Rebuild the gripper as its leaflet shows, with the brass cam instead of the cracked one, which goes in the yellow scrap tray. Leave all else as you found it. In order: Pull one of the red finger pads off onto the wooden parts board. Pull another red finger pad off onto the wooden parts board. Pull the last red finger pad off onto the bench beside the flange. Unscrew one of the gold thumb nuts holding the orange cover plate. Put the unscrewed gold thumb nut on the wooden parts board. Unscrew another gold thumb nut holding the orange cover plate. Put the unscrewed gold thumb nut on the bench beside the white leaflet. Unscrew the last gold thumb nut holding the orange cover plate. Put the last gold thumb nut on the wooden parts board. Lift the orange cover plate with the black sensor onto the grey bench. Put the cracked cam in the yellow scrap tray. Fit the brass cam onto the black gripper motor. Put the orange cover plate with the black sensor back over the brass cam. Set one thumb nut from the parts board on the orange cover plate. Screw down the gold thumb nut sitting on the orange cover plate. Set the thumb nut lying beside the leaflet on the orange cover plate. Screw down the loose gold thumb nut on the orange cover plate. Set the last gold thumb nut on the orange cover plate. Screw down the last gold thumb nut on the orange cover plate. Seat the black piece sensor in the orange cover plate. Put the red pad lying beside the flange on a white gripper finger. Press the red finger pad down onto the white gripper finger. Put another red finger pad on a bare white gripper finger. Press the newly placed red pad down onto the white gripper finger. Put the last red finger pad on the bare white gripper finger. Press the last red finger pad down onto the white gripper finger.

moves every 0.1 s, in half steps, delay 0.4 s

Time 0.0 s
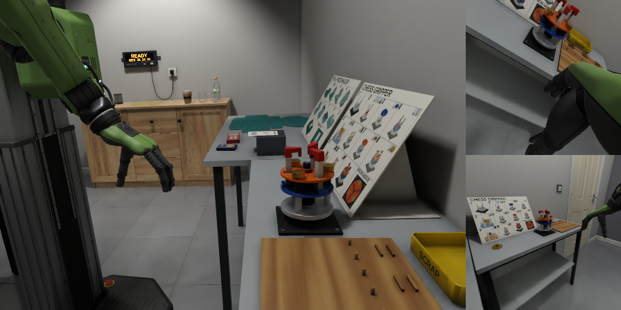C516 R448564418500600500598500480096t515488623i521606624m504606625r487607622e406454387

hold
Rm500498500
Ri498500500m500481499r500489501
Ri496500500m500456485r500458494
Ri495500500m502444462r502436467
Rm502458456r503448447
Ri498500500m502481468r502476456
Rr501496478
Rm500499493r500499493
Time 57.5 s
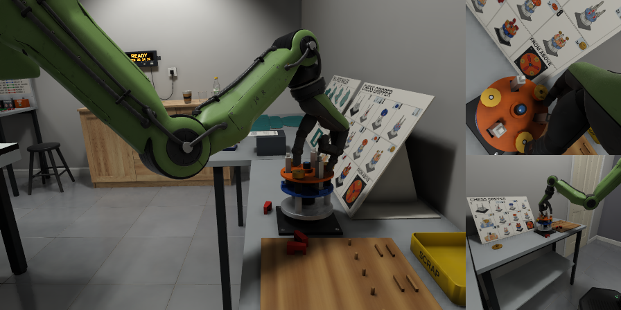C516 R540554409476596486593527525043t515506624i513583625m506544574r490540566e477531369

Ri502496501
Ri501495501
hold
R498500502500498500500
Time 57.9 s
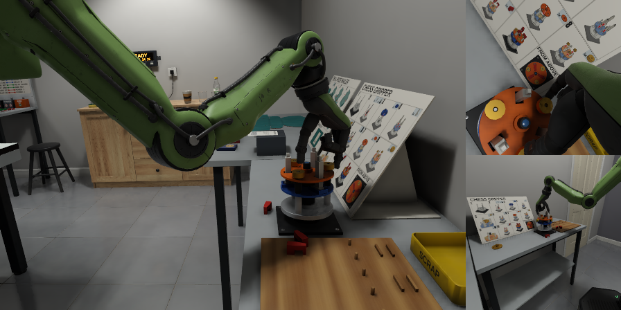C516 R542554414476596484590528532048t515505624i514593625m506544574r490540566e478530373

R490500503500494500500i500497500
R479500506500492500500
R474500502500492500500i500496500
R470500496
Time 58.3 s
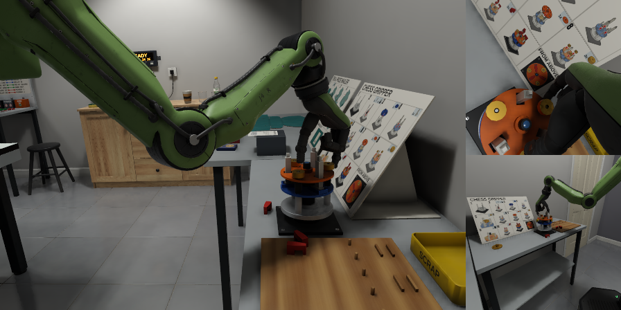C516 R542554414476596484590528533046t515505624i515590625m506544574r490540566e478530373

R473500486500502500500i500492501
R480500476500508500500i499491501
R492500471500514502500i499491501
R504502470498516502500i497494500
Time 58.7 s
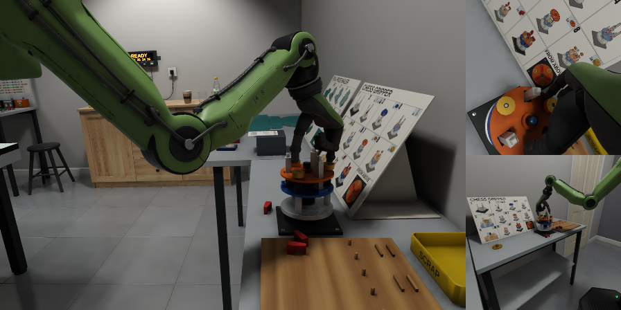C516 R538554415478596483589527538048t515505624i515593625m506544574r490540566e476531373

R518500475498516500500
R525502482500516500500i497504499
R531502492i498507499
R532502504i498510500
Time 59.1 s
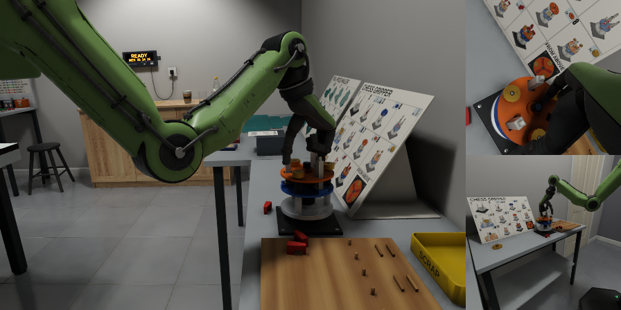C516 R534554412477596484591527532042t515505624i517582626m506544574r490540566e473534370

R527500514500498500500i499513500
R520500522500492500500i500514500
R510502527500488500500i501510499
R498500526500486500500i502505499
